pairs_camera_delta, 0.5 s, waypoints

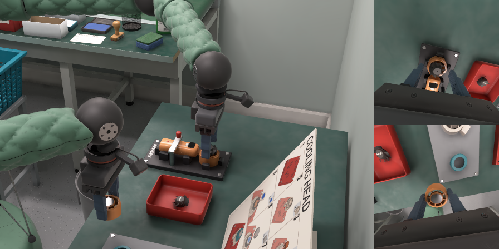R -165 167 1063, -1 83 55, -27 53 -80, 50. L 55 52 1265, -1 83 55, -27 53 -80, 62. Camera 801, 1 -83 -55

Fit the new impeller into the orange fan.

R: position x=+33 y=-27 z=+23 grip=-10 | L: position x=+4 y=-39 z=-11 rotation rx=+0.1 ry=+0.0 rz=+0.1 grip=+40
